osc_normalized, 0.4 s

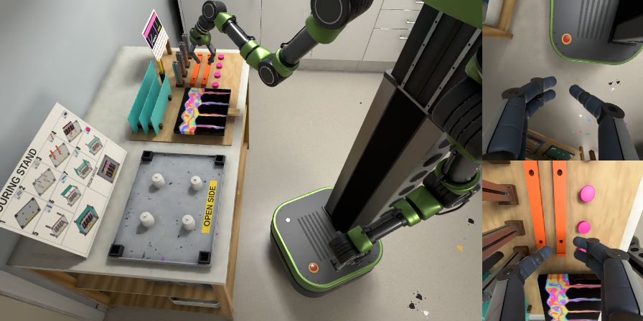R 339 -737 906, 0 1 -100, -93 38 1, 33, tips 0 -25 145, 12 24 147, -12 25 147. L 147 223 603, 5 0 -100, -100 0 -5, 20, tips 0 19 145, 12 -18 146, -12 -18 146. Base. Camera 597 399 1748, -20 -54 -82, -93 37 -2

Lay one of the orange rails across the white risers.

[-0.072, -0.176, -0.184, -0.012, -0.010, -0.079, 0.48, 0.000, 0.000, 0.000, 0.000, 0.000, 0.000, 0.000, 0.000, 0.000, -0.001, -0.002, 0.001, 0.000, 0.000, 0.000, 0.69, 0.000, 0.000, 0.000, 0.000, 0.000, 0.000, 0.000, 0.000, 0.000, 0.000, 0.000, 0.000]
